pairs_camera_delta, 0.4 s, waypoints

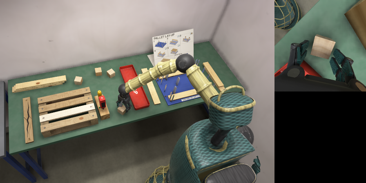R -108 120 1779, -7 58 81, -80 -51 30, 77. Base. Camera 1568, 7 -58 -81

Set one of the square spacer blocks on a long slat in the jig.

position x=+0 y=+2 z=+4 rotation rx=+0.0 ry=+0.0 rz=+0.0
